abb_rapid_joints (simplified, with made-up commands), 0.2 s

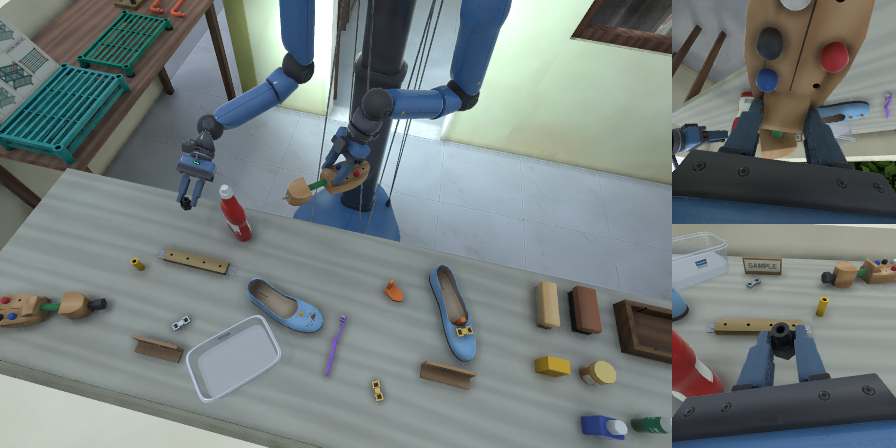R joints 34 -6 88 62 -40 93, 538 -371 130, 91 7 -40, 17 -96 21, 27. L joints -40 -19 131 -2 -79 2, 349 -2 205, 43 -33 -84, 61 79 1, 48. Torso joints 842. Base. Camera 941 180 980, -49 -13 -86, -34 94 5
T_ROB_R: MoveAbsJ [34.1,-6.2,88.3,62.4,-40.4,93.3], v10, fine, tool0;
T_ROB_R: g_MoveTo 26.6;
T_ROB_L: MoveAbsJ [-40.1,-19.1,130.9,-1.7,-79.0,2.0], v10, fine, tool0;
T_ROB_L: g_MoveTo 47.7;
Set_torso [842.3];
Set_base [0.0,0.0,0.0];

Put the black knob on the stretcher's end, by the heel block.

T_ROB_R: MoveAbsJ [32.1,-5.9,95.6,56.5,-45.4,93.9], v300, fine, tool0;
T_ROB_R: g_MoveTo 0.1;
T_ROB_L: MoveAbsJ [-42.2,-17.9,130.7,-3.7,-81.4,4.6], v50, fine, tool0;
T_ROB_L: g_MoveTo 37.9;
Set_base [0.0,0.1,0.0];
